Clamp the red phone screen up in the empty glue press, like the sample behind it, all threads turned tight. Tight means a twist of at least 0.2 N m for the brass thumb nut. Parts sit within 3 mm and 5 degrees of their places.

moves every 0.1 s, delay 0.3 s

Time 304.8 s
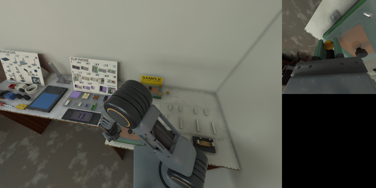C551 R455684312500600500570500571026e491560291

R500500500500559499500
R500500500501559499500
R500500500501559499500
R500500500500558500500
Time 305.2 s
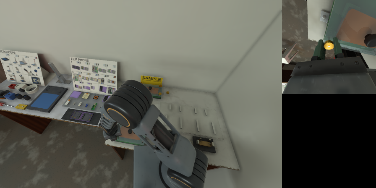C551 R455684312500600500598500520026e491560291

R500500500500559500500
R500500500501559499500
R500500500501559499500
R500500500500559500500
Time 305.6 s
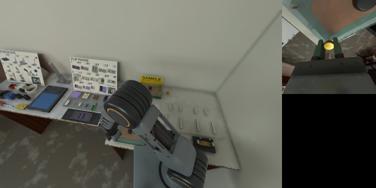C551 R455684312500600500577500436026e491560291

R500499500500558500500
R500499500500559500500
R500500500501559500500
R500500500501559500500
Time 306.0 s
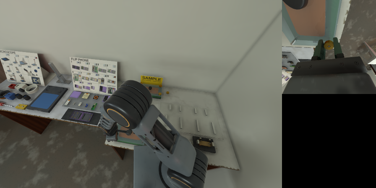C551 R455684312500600500497500400026e490560291

R500500500500558500500
R500499500500559500500
R500499500500559500500
R500499500501559500500
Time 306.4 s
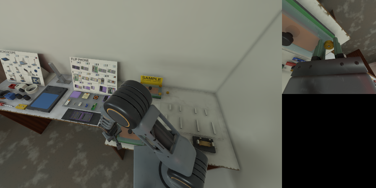C551 R455684312500600500420500440026e490560291

R500499500501559499500
R500499500500558500500
R500500500500558500500
R500500500500559500500
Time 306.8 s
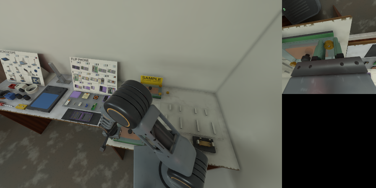C551 R455684312500600500403500525026e491560291

R500500500501558500500
R500500500501558499500
R500500500500555499510
R500500500500534500508
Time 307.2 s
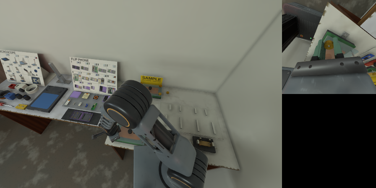C551 R455684312500600500459500591025e491560291

R500500500500512500500
hold
hold
hold
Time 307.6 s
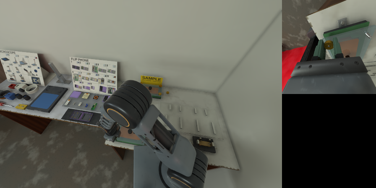C551 R455684312500600500531500595025e490560291

hold
hold
R500499500500475500500
R500499500500451500500
R500500500500443501500
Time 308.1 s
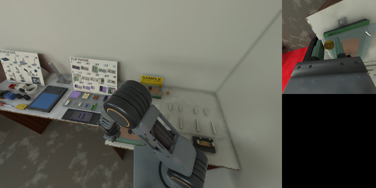C551 R455684312500600500532500595033e490560291

R500500500499442501500
R500500500499442500500
R500500500500442500500
R500500500500442500500
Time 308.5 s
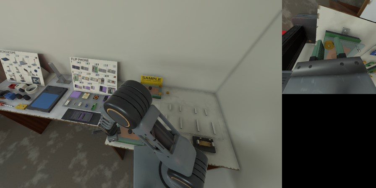C551 R455684312500600500464500593033e491560291

R500500500500441500500
R500500500499442500500
R501500500499442500500
R501500501499442501500
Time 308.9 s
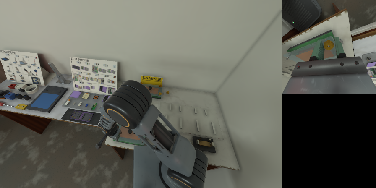C551 R455684312500600500405500530033e490560291

R500500500500442501500
R500500500500442500500
R500500500500442500500
R500500500499442500500
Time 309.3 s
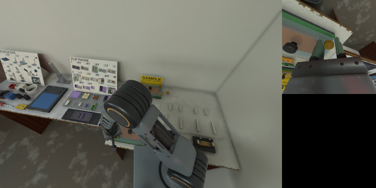C551 R455684312500600500416500446033e491560291

R500500500499442500500
R500500500500442500500
R500500500500446501480
R500499500500467501500
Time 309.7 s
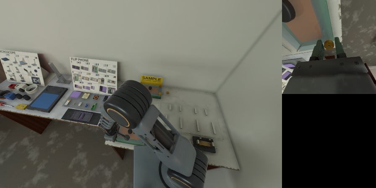C551 R455684312500600500490500401033e490560291

R500499500500488500500
R500500500
hold
hold
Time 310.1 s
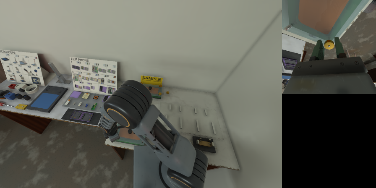C551 R455684312500600500550500414033e491560291

hold
hold
R500500501500522500500
R500500501500544500500
R500500500501550500500
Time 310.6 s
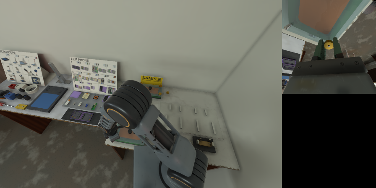C550 R455684312500600500551500414024e490560291

R500500500501551500500
R500500500500551500500
R500500500500549499500
R500500500500540499500
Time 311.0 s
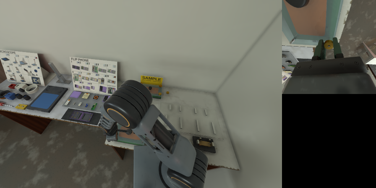C551 R455684312500600500502500400024e491560291

R500500500501531500500
R500500500501528500500
R500500500500527499500
R500500500500526499500
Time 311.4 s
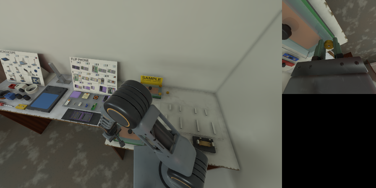C551 R455684312500600500437500423024e490560291

R500500500500526500500
R500500500500526500500
R500500500501526500500
R500500500501526499500
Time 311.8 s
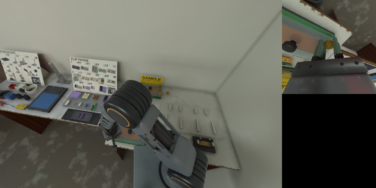C551 R455684312500600500411500455024e490560291

R500500500500526499500
R500500500500526500500
R500500500500526500500
R500500500500527500500
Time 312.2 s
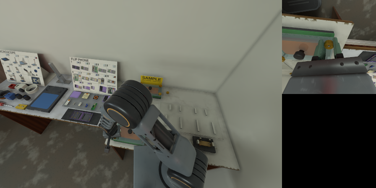C551 R455684312500600500400500494024e490560291

R500500500500527500500
R499500500500526499500
R499500500500525499500
R499500500500519500500
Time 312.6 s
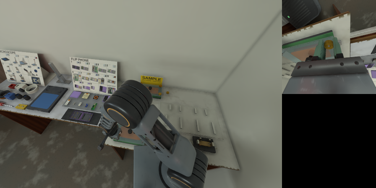C551 R455684312500600500406500533024e491560291

R500500500500496500500
hold
hold
hold
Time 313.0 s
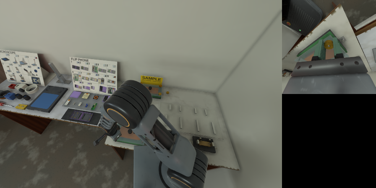C551 R455684312500600500423500563024e490560291

hold
R500500500500505500500
R500500500500510500500
R500500500500508500500
hold
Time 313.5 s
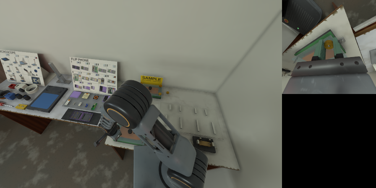C551 R455684312500600500417500556024e490560291

hold
R500500500500501500513
hold
hold
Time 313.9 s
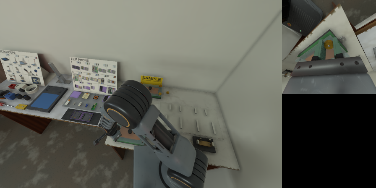C551 R455684312500600500423500563024e490560291

hold
hold
hold
hold
hold
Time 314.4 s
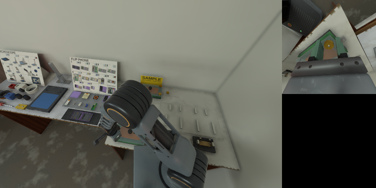C551 R455684312500600500423500564037e491560291

R501485503501498500500
R502473510503492499500
R505476527509478497500
R507485543514464494503
R508492551514458491500
R509496552513457488500
